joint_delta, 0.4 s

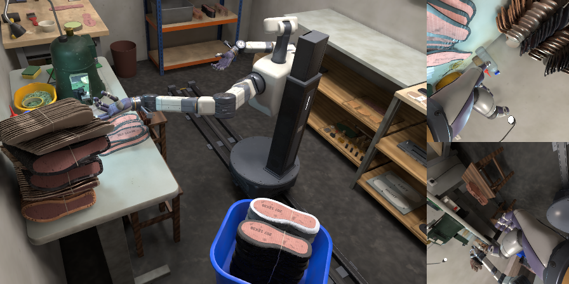R joints 72 52 -78 105 -42 40 -72, 518 -25 742, -3 95 31, 11 31 -94, 47, tips 15 16 124, 21 78 125, 4 78 125, -13 78 122, -28 80 110. L joints 54 119 -67 86 -5 -40 -68, 279 913 964, 27 65 71, -25 -66 71, 96, tips 15 -7 124, 27 -144 97, 4 -153 102, -13 -55 121, -27 -57 109. Torso joints 345. Base. Camera -762 1407 1706, 50 -57 -65, -72 -69 6

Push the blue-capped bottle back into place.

R500500500500499500501499t500500500i500500500r500500500l500500500 L533658476710534480508500i500500499m500501500r500500500 B500500500
